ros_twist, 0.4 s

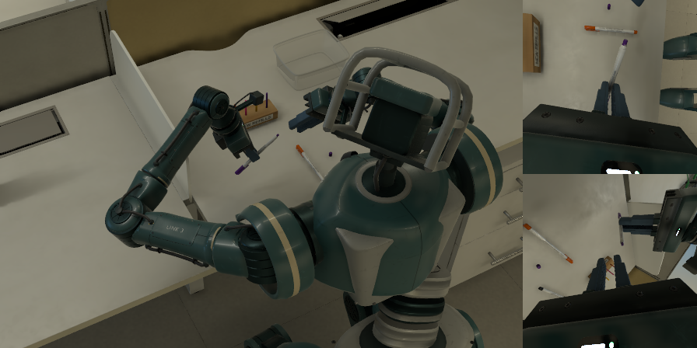R 396 -43 170, 44 54 -72, 10 76 64, 16. L 414 64 112, -9 -42 -90, -98 19 1, 8. Base. Camera -682 635 1466, 58 -31 -76, -47 -88 0

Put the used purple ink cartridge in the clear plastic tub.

right_twist: {linear: {x: 0.005, y: 0.066, z: -0.004}, angular: {x: 0.19, y: -0.01, z: -0.07}}
right_gripper: {position: 0.016}
left_twist: {linear: {x: 0.000, y: 0.000, z: 0.000}, angular: {x: 0.00, y: 0.00, z: 0.00}}
left_gripper: {position: 0.000}
cmd_vel: {linear: {x: 0.000, y: 0.000}, angular: {z: 0.000}}
